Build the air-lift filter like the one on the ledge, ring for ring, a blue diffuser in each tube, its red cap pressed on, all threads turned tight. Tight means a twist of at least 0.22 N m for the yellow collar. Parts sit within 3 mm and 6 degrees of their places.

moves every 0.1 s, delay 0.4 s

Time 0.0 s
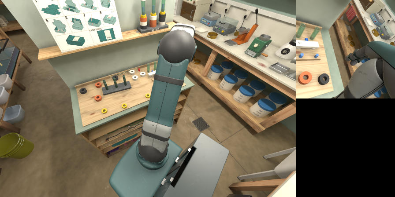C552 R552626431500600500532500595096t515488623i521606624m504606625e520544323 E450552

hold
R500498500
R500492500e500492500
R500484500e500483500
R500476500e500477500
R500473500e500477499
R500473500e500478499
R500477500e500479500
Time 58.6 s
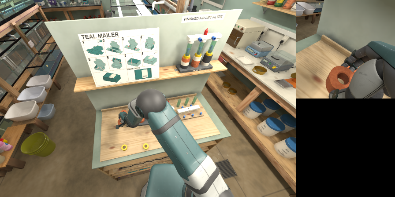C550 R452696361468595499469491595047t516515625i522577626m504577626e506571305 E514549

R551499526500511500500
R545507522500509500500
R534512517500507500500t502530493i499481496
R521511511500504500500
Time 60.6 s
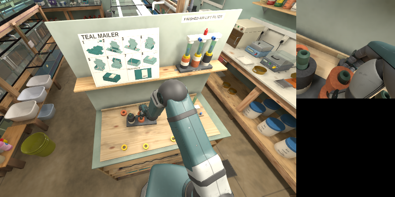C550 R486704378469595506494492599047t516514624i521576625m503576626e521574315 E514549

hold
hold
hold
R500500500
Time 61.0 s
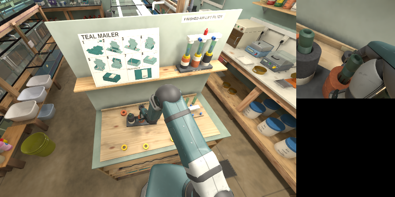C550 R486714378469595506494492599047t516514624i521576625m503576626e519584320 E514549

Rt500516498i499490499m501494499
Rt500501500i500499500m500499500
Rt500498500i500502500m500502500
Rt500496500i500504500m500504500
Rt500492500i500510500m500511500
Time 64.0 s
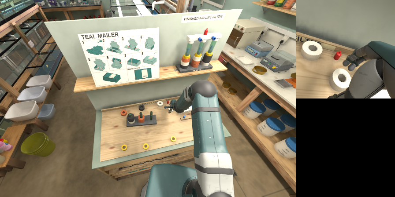C550 R551712402484598510527494596068t516505625i521588626m504588625e554585327 E514549

hold
R496502507500499500500
R492506514
R493520513500499500500
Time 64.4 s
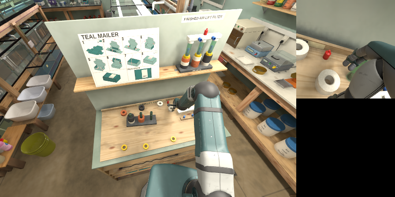C550 R557713405485598510529495596068t516505625i521588626m504588625e557587327 E514549

R496532507
R499532502
R500523501
R500511500
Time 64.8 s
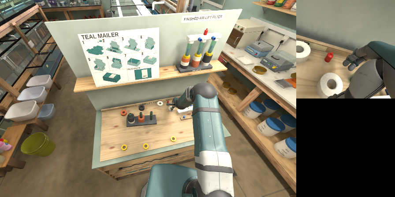C550 R555714409485598510528495596068t516505625i521588626m504588625e556589328 E514549

R500503499500500500500
hold
hold
Rt500505500i500495500m500494500
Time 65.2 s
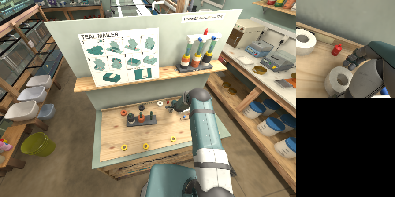C550 R554726410485598510527495596068t516505625i521588626m504588625e556600332 E514549

Rt500511500i500489500m500488500
Rt500511500i500489500m500488500
Rt499511500i500489500m500489500
Rt499498500i500499500m499500500
Rt500511499i500493499m500497499
Rt502526495i499486497m500493498
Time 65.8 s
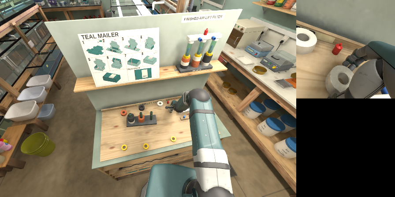C550 R554726410485598510527495596060t516509625i521584626m504583625e556600332 E514549

Rt503537491i499478495m501489497
Rt503535491m500489497
Rt503536490i499476494m500485496
hold
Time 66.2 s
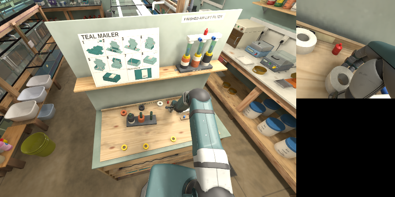C550 R554726410485598510527495596051t515512625i521578626m504578625e556600332 E514549

hold
R499498500i499476494
R496488498500499500500
R490475495500498500500t503534490
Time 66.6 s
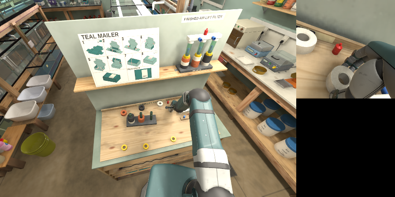C550 R554726410485598510527495596047t515515624i521577625m503577625e556600332 E514549

R479465490500496500500t503533491i499477495m501487497
R468462486500494500500
R461462483500493500500t502532492i499479495
R458464482500492500500
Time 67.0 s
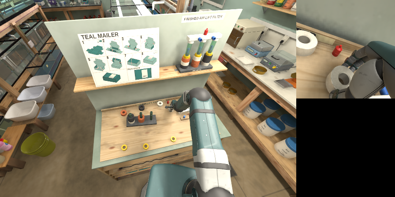C550 R553723409485598509526495596047t515515625i521577625m503577625e555599331 E514549

R456467481500492500500t502531492m501488497
R455469481499492500500t502530493i499480495
R454470480499491500500
R452472480500491500500
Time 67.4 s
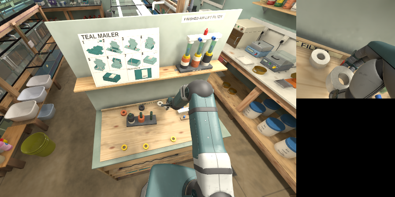C550 R538706402484598509517494598047t515515624i521577626m504577625e547580325 E514549

R451474479500490500500
R451476479499490500500
R450479478499490500500
R449483478500490501500
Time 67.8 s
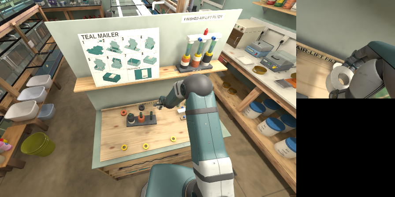C550 R522695395483598507506494600047t515514624i521576625m504577625e541571319 E514549

R449493478500490501500t502532492
R453503480500490500500
R467514486500493500500
R481520492500496500500
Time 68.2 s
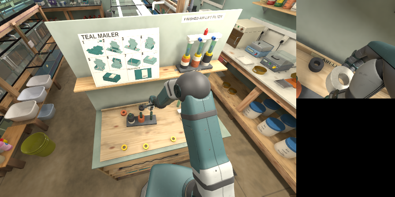C550 R503685386483598504491495599047t515514624i521576625m504577625e533563311 E514549

R492515496
hold
hold
hold
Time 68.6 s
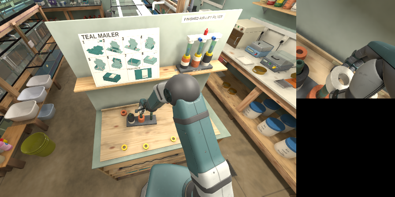C550 R487688379482598502480495598047t515514624i521576625m504577625e525562308 E514549

R500504500
R499509500
R499514500
R500518499
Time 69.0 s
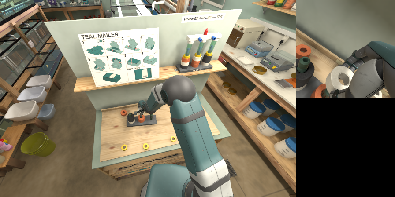C550 R486691378482598502479494598047t515514624i521576625m504577625e523565309 E514549

R501525499
R501530500
R500527501
R500520500
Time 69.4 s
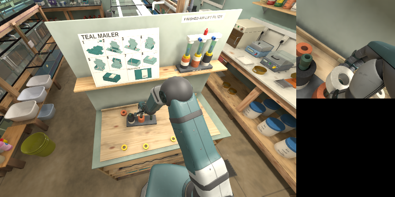C550 R485696378482598502479495598047t515514624i521576625m504577625e522569312 E514549

R500510499
hold
hold
Rt501524495i500485497m501491498
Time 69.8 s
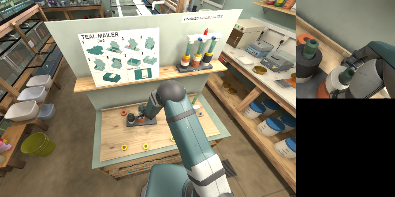C550 R485706378482598501479495598047t515514624i521576625m504577625e520576316 E514549

Rt500508499i500495499m500497499
Rt500499500i500501500m500501500
Rt500497500i499503500m500503500
R500500500t500496500i499505500m500505500
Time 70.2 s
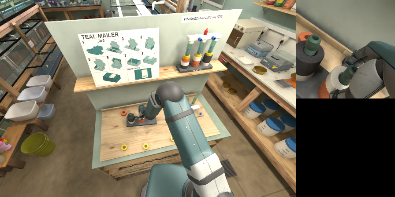C550 R485708378482598502479495598047t515514624i521576625m504577625e519578317 E514549

Rt500489500i500513500m500513500
Rt500492500i500510500m500509500
Rt500496500i500506500
hold
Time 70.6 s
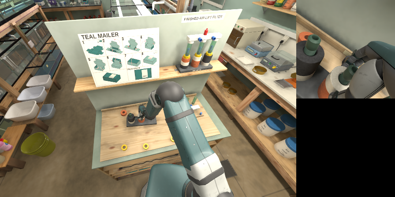C550 R485708378482598502479495598054t515511624i521579625m504580625e519578317 E514549

Ri500499500
R500497500t500501500
R501485500
R501472501499502501500
R505465507497507503500
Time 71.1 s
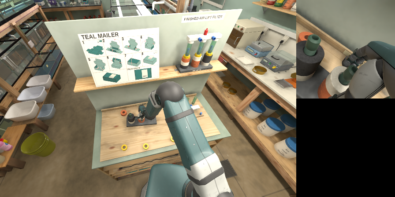C550 R485708378482598502479495598070t515504624i521589625m504589625e519578317 E514549

R509465513495512506500
R511475519494515508500
R511488522493516508500
R510498525493517508500
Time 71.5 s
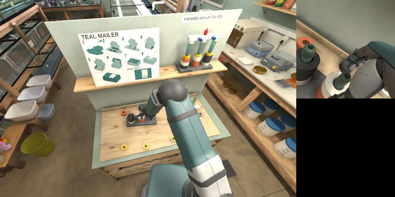C550 R486700379481598501481495598069t515505624i521588625m504589625e521573315 E514549

R510503527493517509500
R509510531494517509500
R508516535494517508500
R504528535495513507500
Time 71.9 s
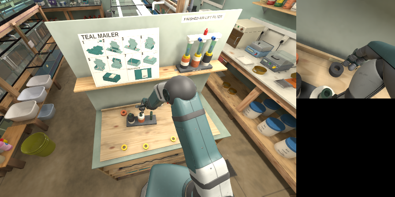C550 R490691388468595497506505600069t515505624i521588625m504589625e526569313 E514549

R501537532497510505500
R500538521
R501531510500502501500
R501517503
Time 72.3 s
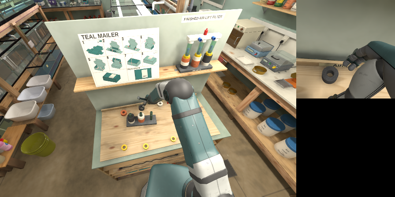C550 R491696400458591497525515596069t515505624i521588625m504589625e527576318 E514549

R501506500
hold
R501500500
hold
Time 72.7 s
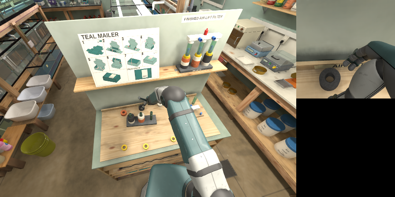C550 R491710407455589498531518593069t515505624i521588625m504589625e526591325 E514549

hold
R488505497500498500500
R477511494501496500500
R474516492501495500500
R478517493500496500500
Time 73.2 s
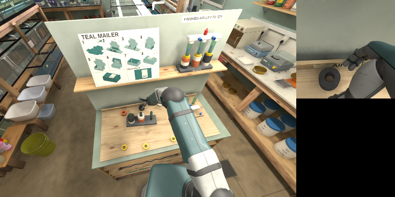C550 R491711407455589498531518593069t515505624i521588625m504589625e526592326 E514549

R487516496
R495514498500499500500
R499508500
hold
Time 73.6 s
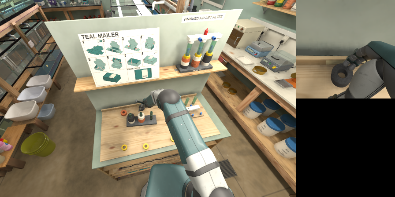C550 R482716404455589496526517595069t515505624i521588625m504589625e521598326 E514549

R504500499500501500500
R508500499
R511499499500502500500
R513499498500502500500
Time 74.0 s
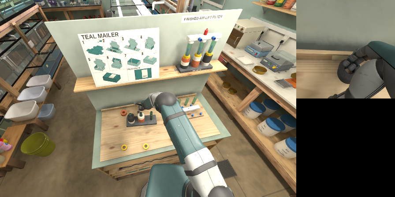C550 R481720404455589496525517595068t515505624i521588625m504589625e520601326 E514549

R517500497500503500500
R521500497500503500500
R523500497500504500500
R524500497500504500500
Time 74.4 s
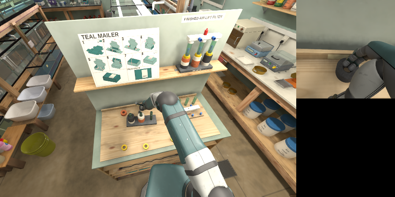C550 R485720404455589497527517595068t515505624i521588625m504589625e522600327 E514549

R524500497500504500500
R523500496500504500500
R522500497500503500500
R520500498500503500500
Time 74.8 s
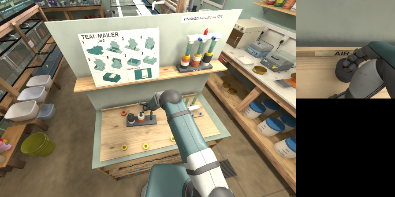C550 R494720402455589499532517593068t515505624i521588625m504588625e526597327 E514549

R516500498499503500500
R512499498
R506495499
R502490500501500500500
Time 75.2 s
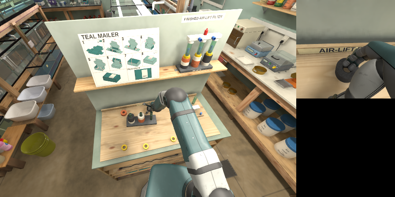C550 R501720401455589501536517592068t515505624i521588625m504588625e529595328 E514549

R505488501504498499500
R510489502508496497500
R516492503512495496500
R520495503514495495500
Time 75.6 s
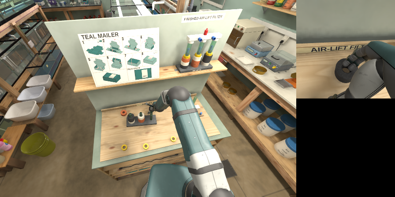C550 R505719401455589502538517591068t515505624i521588625m504589625e532593328 E514549

R518498502513496495500
R513499501510497496500
R507499501
hold
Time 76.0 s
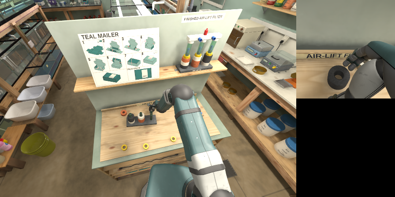C550 R510715402458590511533504594068t515505624i521588625m504589625e534590327 E514549

hold
hold
R495507506500499500500
R489515512500498500500
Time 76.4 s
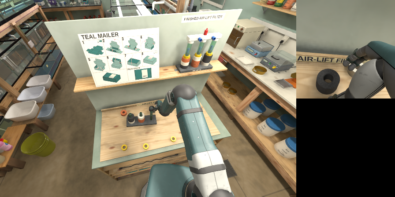C550 R515714403462590520530491595068t515505624i521588625m504589625e536591328 E514549

R486522515500498500500
R487522515501498500500
R492520510
R496516504500499500500
R499509501
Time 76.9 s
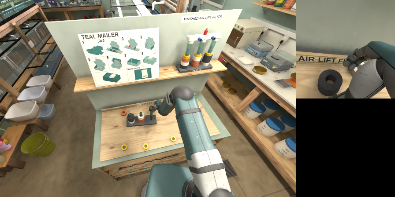C550 R513717406462590519528492595068t515505624i521588625m504589625e535594329 E514549

hold
hold
hold
hold
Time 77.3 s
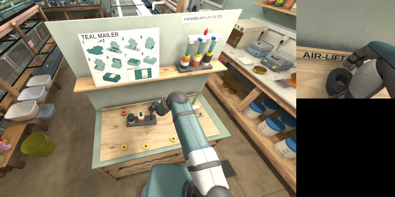C550 R509726410461590519526491596068t515505624i521588625m504589625e533604331 E514549

Rt500506500i500495500m500494500
Rt500512500i500489500m500488500
Ri500488500m500488500
Rt500511500i500489500m500489500
Rt500504500i500497500m500500499
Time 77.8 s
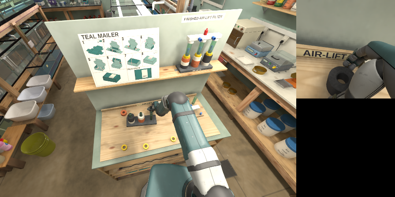C550 R509726410461590519526491596067t515506624i521587625m504588625e533605331 E514549

Rt501519497i500490498m500496498
Rt502532492i500482496m500493497
Rt503535491i500479495m500490498
Rt503536490i499476494m501486497
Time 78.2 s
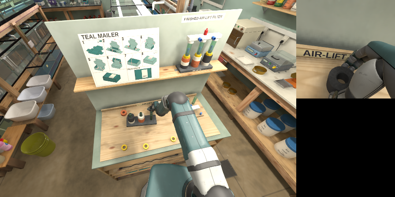C550 R509726410461590519526491596050t515512625i521578626m504578626e533605331 E514549

Ri499475494
hold
hold
R500498500
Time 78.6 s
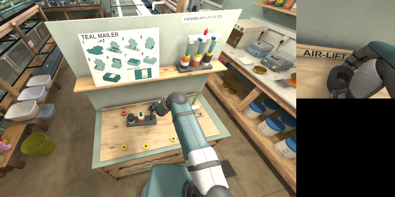C550 R509726410461590519526491596048t515516624i521578625m504578625e533605331 E514549

R500487500
R500473499
R500457497
R500449493
R499446488500499500500
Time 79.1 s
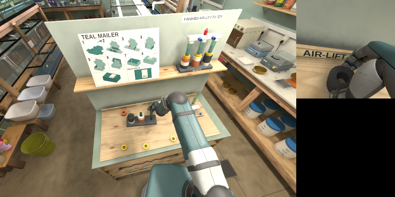C550 R509726410461590519526491596048t515515625i522578625m504578625e533605331 E514549

R498448483
R497453473500498500500
R496462464
R496477456499497500500
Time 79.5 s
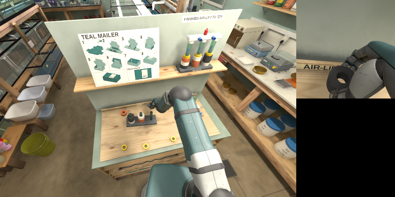C550 R509708408461590519526491596048t515515625i522578625m504578625e534585326 E514549

R496491454499497500500
R496501460500497500500
R496506470t504535490i499476494m500487497
R497505484
